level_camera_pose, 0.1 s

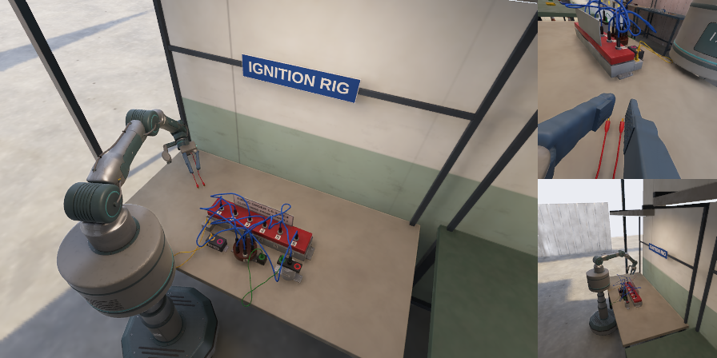R -380 1070 1102, 38 52 -76, -92 14 -37, 20. Base. Camera 1179, 1 71 70, 100 -2 0
R405767525538552424408514463020 B500500500

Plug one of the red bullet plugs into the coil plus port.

R406773524545544422412505452020
